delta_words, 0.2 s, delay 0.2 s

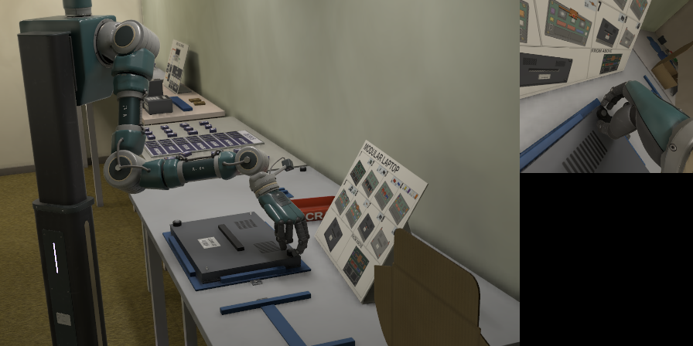R 44 653 1607, 0 100 0, 69 0 -72, 30, tips 14 24 124, 23 69 125, 6 69 125, -10 40 65, -22 40 58. Base. Camera 704, -1 28 96, 100 4 0

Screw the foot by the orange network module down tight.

R right 1 near 2 tipaway 1 ccw 38 open 1t500500500i500500500m500500500r500500501l500500501 B500500500
